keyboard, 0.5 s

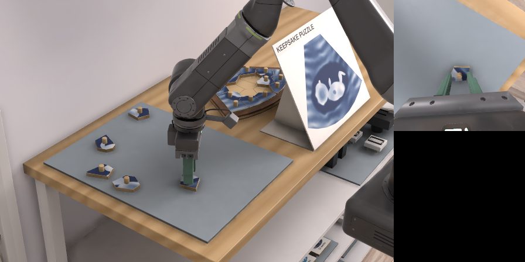R -9 838 1157, 0 100 0, -10 0 -99, 36. Base. Camera 874, 0 53 85, 100 -1 0

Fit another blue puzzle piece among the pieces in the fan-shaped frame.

> d1 f6 x36
